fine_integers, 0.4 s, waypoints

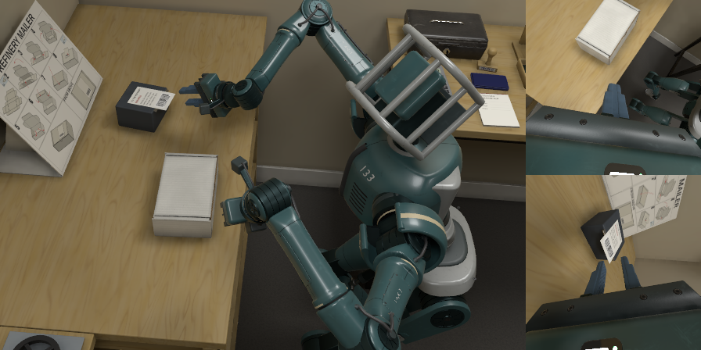R 573 -263 990, 80 -43 -43, 42 -12 90, 28. L 396 212 1070, 28 -50 -82, -92 -37 -9, 0. Base. Camera 340 1042 2050, 1 -70 -72, -100 -5 3
57250,-26258,98997,17201,11452,6206,2800,39616,21206,107029,22716,-15851,7882,0,0,0,0

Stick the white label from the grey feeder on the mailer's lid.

59938,-28208,94533,15133,9581,8102,2800,39620,21137,107051,22695,-15852,7877,64,-2,13,0
